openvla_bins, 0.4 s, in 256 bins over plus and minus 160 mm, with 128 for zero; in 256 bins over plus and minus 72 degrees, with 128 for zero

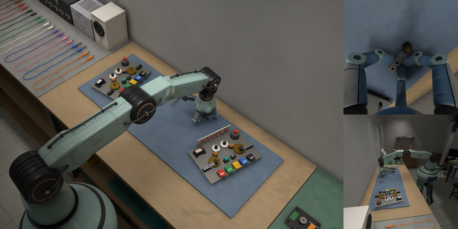R 139 17 1581, -1 61 79, 69 -57 45, 12, tips 0 -20 132, 10 7 131, -9 7 132. Base. Camera 2085, 2 -64 -77

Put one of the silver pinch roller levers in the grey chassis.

128 122 121 128 129 129 0 128 128 128 129 128 129 128 128 128 128 128 128
